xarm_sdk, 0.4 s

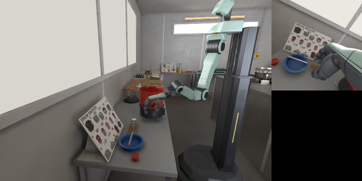R 570 409 201, 25 22 -94, 97 -8 23, 37, tips 19 29 149, 31 85 150, 8 85 150, -13 48 80. Base. Camera 485 1312 597, 20 -95 -25, -98 -20 0
arm.set_servo_cartesian([569.7, 409.3, 201.0, 166.0, -13.4, 88.6])
arm.set_gripper_position(270)
arm.move_thumb(19.4, 29.4, 148.9)
arm.move_index(30.9, 85.4, 150.5)
arm.move_middle(7.9, 84.9, 150.2)
arm.move_ring(-13.5, 48.1, 80.2)
base.move(0.0, 0.0, 0.0)

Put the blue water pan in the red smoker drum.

arm.set_servo_cartesian([593.4, 479.6, 150.6, 175.4, -10.2, 91.5])
arm.set_gripper_position(229)
arm.move_thumb(19.5, 30.9, 148.3)
arm.move_index(30.4, 80.2, 150.0)
arm.move_middle(7.9, 81.4, 150.2)
arm.move_ring(-13.5, 48.1, 79.2)
base.move(-0.1, 0.0, 0.0)
